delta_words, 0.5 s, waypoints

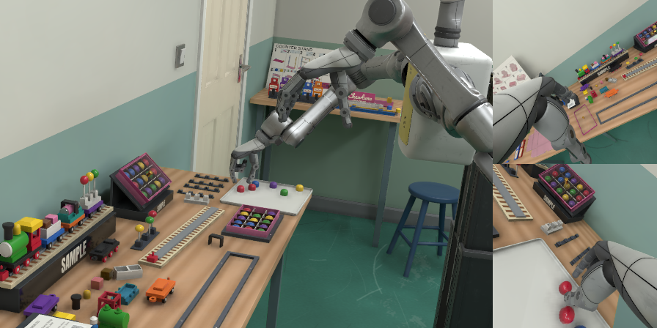R 49 755 2361, 0 100 0, -99 0 -11, 18, tips 15 27 134, 16 75 136, 7 47 80, -10 43 71. L 160 296 1355, 0 100 0, 99 0 -14, 104, tips 9 10 133, 25 -112 135, 6 -113 135, -11 -113 131. Base. Camera 802, 2 28 96, 100 -8 0

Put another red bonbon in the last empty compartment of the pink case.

R left 2 down 21 near 1t500499500i500500500m500500500r500500500 L right 0 B500500500
